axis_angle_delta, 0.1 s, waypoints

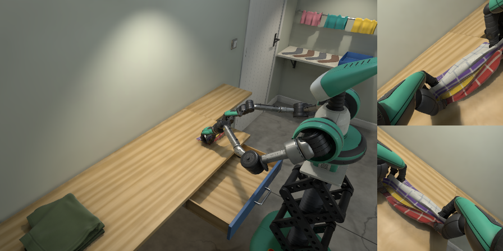R 618 -100 906, 14 10 -99, 99 7 15, 1, tips 16 36 125, 20 53 126, 4 52 125, -13 48 123, -27 49 109. L 637 78 877, 5 -7 -100, -99 11 -6, 19, tips 15 -31 125, 21 -60 125, 4 -70 124, -13 -58 121, -27 -58 109. Base. Camera -80 1282 1924, 49 -67 -56, -80 -60 1

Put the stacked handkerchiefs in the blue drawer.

right position: 0.1 0.0 -0.1; rotation: 0.05 1.00 0.00 0.8; gripper: 0.0; thumb: 0.3 3.0 -1.4; index: -0.1 -1.9 -0.8; middle: 0.0 -0.7 -0.3; ring: 0.0 -0.2 -0.1; little: 0.0 0.1 0.0
left position: -0.1 0.1 -0.6; rotation: -0.07 0.99 0.09 0.3; gripper: 0.2; thumb: 0.0 -0.5 -0.1; index: 0.0 0.4 0.0; middle: 0.0 -0.2 0.1; ring: 0.0 0.5 0.0; little: 0.0 0.5 0.0
base: 0.0 0.0 0.0
